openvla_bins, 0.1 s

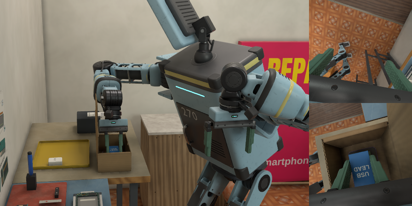R -157 186 1618, 5 98 -18, -99 3 -15, 39. L 206 130 1155, -2 96 29, -97 5 -22, 110. Base. Camera 693, 2 -96 -28

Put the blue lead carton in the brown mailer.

128 133 130 128 128 128 67 128 128 128 128 128 128 255 128 128 128
